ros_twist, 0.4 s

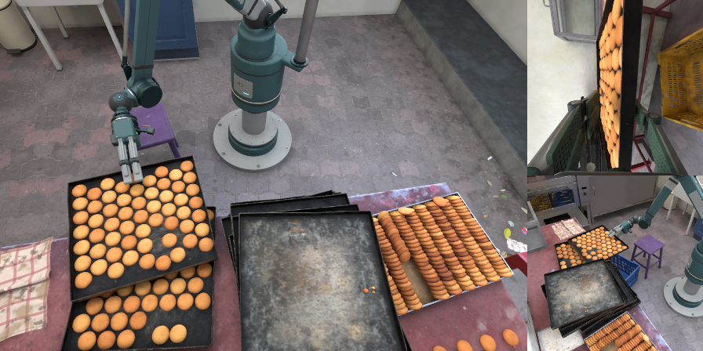R 913 100 44, 59 76 -27, -17 -22 -96, 70. Camera 1141 712 991, -46 -23 -86, -56 83 7

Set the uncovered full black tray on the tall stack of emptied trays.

twist: {linear: {x: 0.069, y: 0.092, z: -0.010}, angular: {x: 0.46, y: -0.37, z: 0.01}}
gripper: {position: 0.070}
